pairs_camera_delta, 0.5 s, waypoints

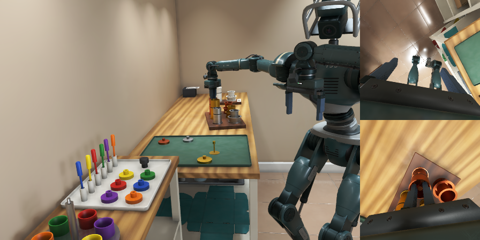R 215 -140 2062, 6 96 26, 75 -21 63, 16. L 421 -22 1079, 7 96 26, -52 -19 83, 110. Base. Camera 536, -7 -96 -26

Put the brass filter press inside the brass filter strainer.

R: position x=-5 y=-39 z=-35 rotation rx=-0.1 ry=-1.0 rz=-0.3
